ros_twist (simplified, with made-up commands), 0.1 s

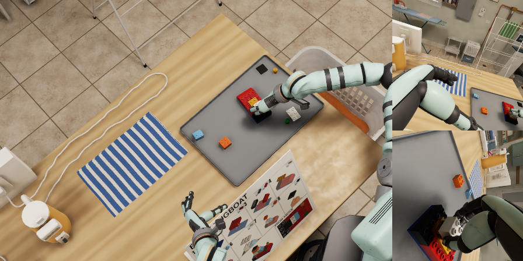R 528 -408 60, 37 -27 -89, 60 80 0, 26, tips 13 20 104, 18 58 105, 3 59 105. L 547 43 362, -15 -84 -53, -98 6 19, 81, tips 13 10 103, 18 -89 104, 3 -90 105. Base. Camera 355 363 1701, 20 -35 -92, -94 -34 -8

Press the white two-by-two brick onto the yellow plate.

right_twist: {linear: {x: 0.005, y: -0.002, z: -0.005}, angular: {x: 0.00, y: 0.00, z: 0.00}}
right_gripper: {position: 0.012}
right_thumb: {thumb_x: 0.000, thumb_y: 0.000, thumb_z: 0.000}
right_index: {index_x: 0.000, index_y: 0.000, index_z: 0.000}
right_middle: {middle_x: 0.000, middle_y: 0.000, middle_z: 0.000}
left_twist: {linear: {x: 0.000, y: 0.000, z: 0.000}, angular: {x: 0.00, y: 0.00, z: 0.00}}
left_gripper: {position: 0.081}
left_thumb: {thumb_x: 0.000, thumb_y: 0.000, thumb_z: 0.000}
left_index: {index_x: 0.000, index_y: 0.000, index_z: 0.000}
left_middle: {middle_x: 0.000, middle_y: 0.000, middle_z: 0.000}
cmd_vel: {linear: {x: 0.000, y: 0.000}, angular: {z: 0.00}}
